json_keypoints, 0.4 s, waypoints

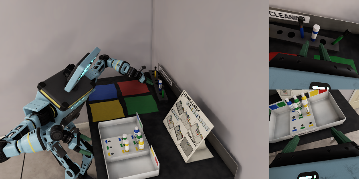R 468 -272 153, 61 48 -63, 62 -78 0, 110. L 448 633 117, 66 48 -57, 58 -81 -1, 35. Base. Camera 1242 -1085 1216, -42 74 -53, 88 48 -2
{"right": {"points": [394.8, -329.6, 229.4, 427.0, -221.3, 153.0, 508.0, -323.0, 153.5]}, "left": {"points": [368.9, 575.5, 186.2, 464.1, 611.2, 117.0, 432.2, 655.5, 117.5]}, "base": [0.0, 0.0, 0.000]}

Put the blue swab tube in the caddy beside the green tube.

{"right": {"points": [394.8, -329.5, 229.4, 427.0, -221.2, 152.9, 508.0, -322.9, 153.5]}, "left": {"points": [395.8, 595.4, 160.5, 491.1, 631.1, 91.3, 459.3, 675.4, 91.8]}, "base": [-0.1, 0.1, 0.000]}
